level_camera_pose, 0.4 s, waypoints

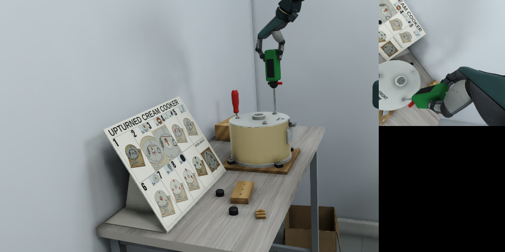R 277 138 1398, 15 97 20, -89 5 45, 34, tips 23 22 124, 22 72 125, 8 70 125. Base. Camera 499, -2 25 97, 100 10 0
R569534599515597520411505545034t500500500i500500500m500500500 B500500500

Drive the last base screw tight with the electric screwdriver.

R569536599516597520411505545019t500543480i498476493m498481492
